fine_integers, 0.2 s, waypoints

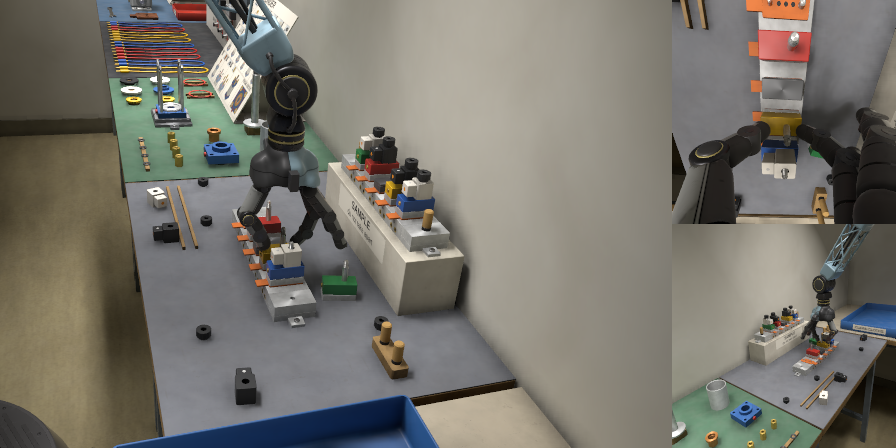R 585 -393 89, 1 0 -100, 92 -39 1, 34, tips 0 -31 176, 30 101 173, 0 27 179, -30 101 174. Camera -73 -1199 681, 62 63 -47, 74 -66 9
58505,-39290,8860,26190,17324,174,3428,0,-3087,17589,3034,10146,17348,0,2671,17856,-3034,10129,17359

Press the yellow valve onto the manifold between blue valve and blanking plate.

58513,-39296,8941,26202,17328,180,3809,0,-3487,17589,3034,12146,15948,0,3271,17857,-3034,11876,16210
